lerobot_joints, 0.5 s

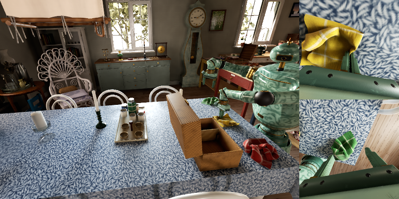R joints 118 61 -86 109 145 -127 63, 499 -308 192, 1 -1 -100, 52 -86 1, 90. L joints 108 4 -106 87 121 -93 119, 495 -23 14, -1 7 -100, 15 -99 -7, 2. Torso joints 182. Base. Camera 1156 922 683, -6 -90 -44, -100 9 -3
{"right_j1.pos": 118.1, "right_j2.pos": 60.9, "right_j3.pos": -85.8, "right_j4.pos": 109.1, "right_j5.pos": 145.2, "right_j6.pos": -127.5, "right_j7.pos": 63.5, "right_grip.pos": 81, "left_j1.pos": 108.2, "left_j2.pos": 3.5, "left_j3.pos": -106.4, "left_j4.pos": 87.1, "left_j5.pos": 120.6, "left_j6.pos": -93.3, "left_j7.pos": 119.5, "left_grip.pos": 2, "t1.pos": 181.6, "forward.pos": 0.0, "left.pos": 0.0, "turn_left.pos": 0.0}

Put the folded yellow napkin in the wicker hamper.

{"right_j1.pos": 118.1, "right_j2.pos": 60.9, "right_j3.pos": -85.8, "right_j4.pos": 109.0, "right_j5.pos": 145.2, "right_j6.pos": -127.5, "right_j7.pos": 63.4, "right_grip.pos": 81, "left_j1.pos": 110.4, "left_j2.pos": 7.4, "left_j3.pos": -104.9, "left_j4.pos": 91.7, "left_j5.pos": 121.4, "left_j6.pos": -92.7, "left_j7.pos": 119.6, "left_grip.pos": 0, "t1.pos": 181.6, "forward.pos": 0.0, "left.pos": 0.1, "turn_left.pos": 0.0}
